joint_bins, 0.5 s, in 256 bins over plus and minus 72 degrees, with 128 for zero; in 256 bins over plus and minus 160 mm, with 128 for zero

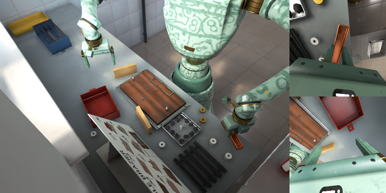R joints 91 50 -81 93 124 -116 41, 523 -294 191, -1 -2 -100, 64 -77 1, 110. L joints 102 53 -124 92 110 -69 102, 492 348 49, 0 0 -100, -71 70 0, 27. Torso joints 310. Base. Camera 1011 281 828, -51 -36 -78, -52 86 -5

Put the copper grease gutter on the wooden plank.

128 128 128 128 128 128 128 255 129 126 130 146 121 124 116 0 128 128 128 128
